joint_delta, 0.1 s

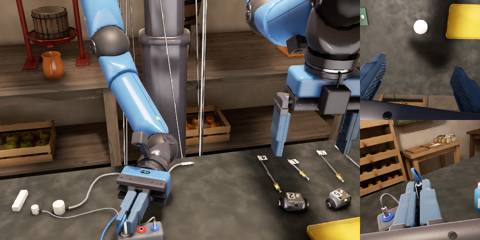R joints -28 19 48 -112 -48 -59, 677 -78 154, 96 -28 -1, -28 -96 0, 9. L joints 0 49 66 0 -115 0, 682 215 313, 0 0 -100, 0 100 0, 94. Torso joints 821. Camera 1141 -13 633, -86 5 -51, 5 100 1

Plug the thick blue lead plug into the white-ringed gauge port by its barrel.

R501500499496499504491 L500499501500500500500
